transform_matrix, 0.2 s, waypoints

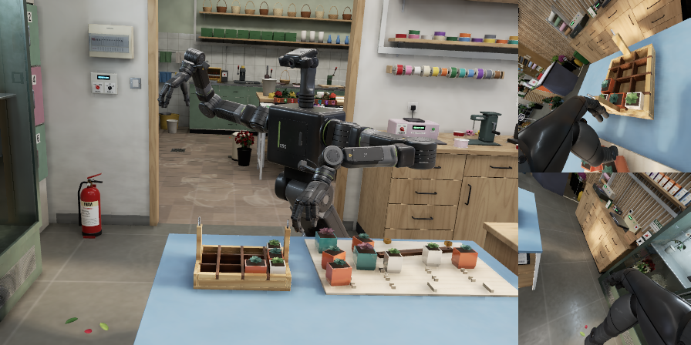R 324 -438 410, 0 0 -100, 100 0 0, 96, tips 15 -12 123, 21 106 124, 4 106 125, -13 107 122, -28 104 102. L 422 381 139, 0 12 -99, -100 0 0, 53, tips 14 -13 124, 24 -80 126, 7 -81 125, -10 -40 66, -22 -39 59. Base. Camera 1499 1213 657, -69 -67 -26, -71 71 5
right matrix: 0.002 1.000 0.003 0.324 1.000 -0.002 0.000 -0.438 0.000 0.003 -1.000 0.410; gripper: 0.096; thumb: 0.015 -0.012 0.123; index: 0.021 0.106 0.124; middle: 0.004 0.106 0.125; ring: -0.013 0.107 0.122; little: -0.028 0.104 0.102
left matrix: -0.002 -1.000 -0.002 0.422 -0.993 0.002 0.117 0.381 -0.117 0.002 -0.993 0.139; gripper: 0.053; thumb: 0.014 -0.013 0.124; index: 0.024 -0.080 0.126; middle: 0.007 -0.081 0.125; ring: -0.010 -0.040 0.066; little: -0.022 -0.039 0.059
base: 0.000 0.000 0.000

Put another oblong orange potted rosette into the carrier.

right matrix: 0.001 1.000 -0.002 0.325 1.000 -0.001 0.001 -0.438 0.001 -0.002 -1.000 0.410
left matrix: 0.170 -0.985 -0.017 0.422 -0.981 -0.171 0.097 0.397 -0.098 0.000 -0.995 0.138; thumb: 0.015 -0.013 0.124; middle: 0.007 -0.080 0.125; ring: -0.010 -0.040 0.065; little: -0.021 -0.039 0.059
